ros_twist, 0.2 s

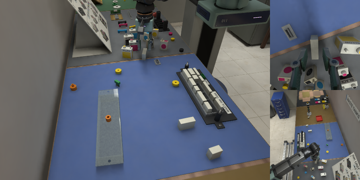R 336 -566 55, -1 0 -100, -33 -94 0, 34. Base. Camera 1093 -734 480, -74 11 -66, 17 98 -2

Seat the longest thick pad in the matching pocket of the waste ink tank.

twist: {linear: {x: 0.000, y: -0.001, z: -0.030}, angular: {x: -0.03, y: -0.03, z: 0.00}}
gripper: {position: 0.012}
cmd_vel: {linear: {x: 0.000, y: 0.000}, angular: {z: 0.00}}
